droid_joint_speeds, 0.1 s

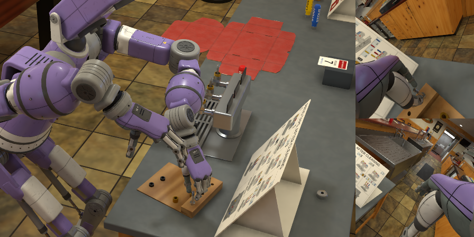R joints 17 116 36 74 119 -70 -6, 523 -453 424, 12 7 -99, 98 12 12, 96, tips 15 -12 123, 21 106 124, 4 106 125, -13 107 122. L joints 116 7 -97 87 55 -58 55, 538 -152 69, 0 0 -100, -80 60 0, 12, tips 15 -28 125, 15 -66 125, 7 -44 74, -10 -40 66. Torso joints 355. Base. Camera 846 -1417 1212, -23 79 -56, 95 30 4

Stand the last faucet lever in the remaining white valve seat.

[0.00, 0.00, 0.00, 0.00, 0.00, 0.00, 0.00, 0.00, 0.000, 0.000, 0.000, 0.000, 0.000, 0.000, 0.000, 0.000, 0.000, 0.000, 0.000, 0.000, 0.00, 0.00, 0.00, 0.00, 0.00, 0.00, 0.00, 0.95, 0.000, -0.020, 0.000, 0.000, 0.020, 0.000, 0.000, 0.000, 0.000, 0.000, 0.000, 0.000, 0.000, 0.000, 0.000, 0.00]
